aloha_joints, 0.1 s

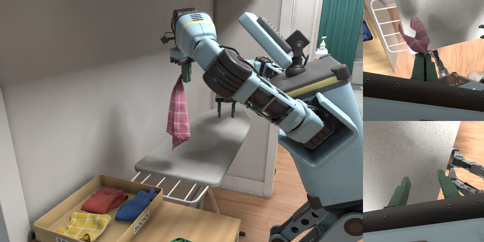R joints 136 59 -102 128 -78 88 -38, 391 -251 1012, 0 0 -100, -97 -26 0, 55. L joints 152 34 -90 84 126 -99 30, 479 143 1265, 5 -25 -97, -46 -86 20, 2. Torso joints 424. Base. Camera 179 1155 1466, 29 -90 -33, -95 -30 -1
[2.655, 0.587, -1.577, 1.463, 2.197, -1.726, 0.532, 0.02, 2.367, 1.034, -1.773, 2.227, -1.359, 1.544, -0.662, 0.50, 0.424, 0.000, 0.000, 0.000]

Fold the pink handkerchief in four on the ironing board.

[2.644, 0.570, -1.567, 1.460, 2.180, -1.719, 0.461, 0.00, 2.369, 1.034, -1.772, 2.227, -1.358, 1.546, -0.662, 0.50, 0.423, 0.000, 0.000, 0.000]
